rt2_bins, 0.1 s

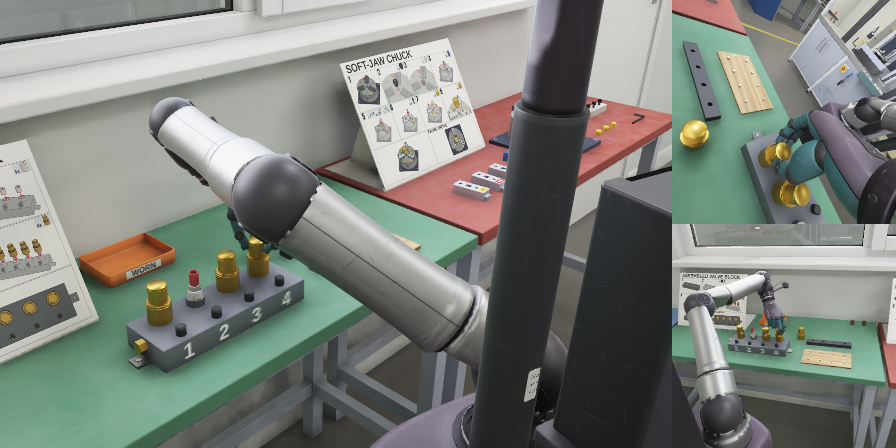R 544 119 99, 1 -2 -100, -57 -82 1, 21, tips 14 28 124, 24 64 125, 6 64 125, -10 42 56, -22 42 51. Base. Camera -397 541 644, 77 -47 -44, -51 -86 2

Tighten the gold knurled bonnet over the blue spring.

0 128 128 128 128 128 128 237 128 128 128 128 128 128 128 128 128 128 128 128 128 128 128 128 128 128
